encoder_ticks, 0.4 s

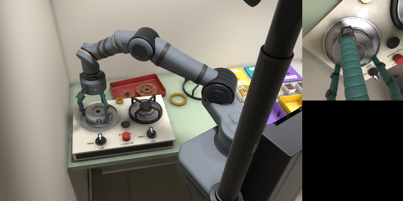R joints 14 -52 61 60 -19 69 35, 597 259 97, 0 0 -100, -29 -96 0, 110. Torso joints 794. Base. Camera -287 565 987, 62 -41 -67, -54 -84 1
2207,1458,2737,2735,1828,2838,2451,110,794,0,0,2048

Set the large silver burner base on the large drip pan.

2224,1439,2761,2721,1832,2824,2458,101,793,0,0,2048
